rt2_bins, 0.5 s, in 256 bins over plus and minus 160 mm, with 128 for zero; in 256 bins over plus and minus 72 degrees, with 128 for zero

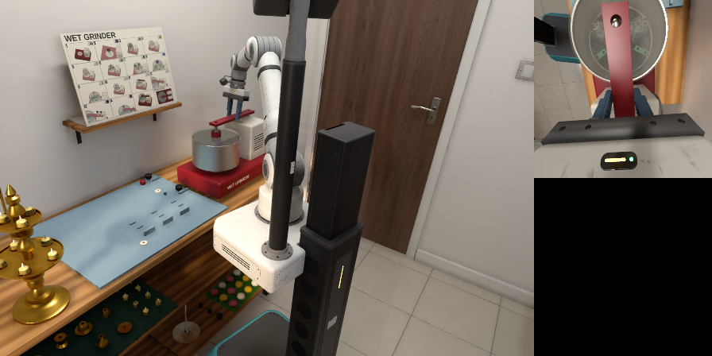R 600 -246 1069, -4 17 -98, 98 19 -1, 37. Base. Camera -656 809 1611, 62 -64 -46, -69 -72 6

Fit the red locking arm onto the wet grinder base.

0 128 128 111 128 128 128 255 128 128 128
